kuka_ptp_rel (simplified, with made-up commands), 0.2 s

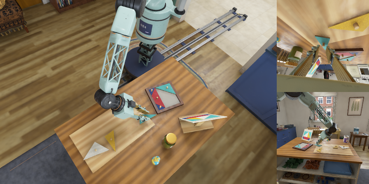R joints -13 67 68 -137 -71 44, 847 416 57, -40 56 -72, -81 -58 0, 32. Torso joints 172. Base. Camera 1285 527 1099, -46 -20 -86, -52 85 9

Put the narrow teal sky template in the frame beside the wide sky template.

PTP_REL {A1 -0.12, A2 0.56, A3 -0.17, A4 0.15, A5 0.34, A6 -0.20}
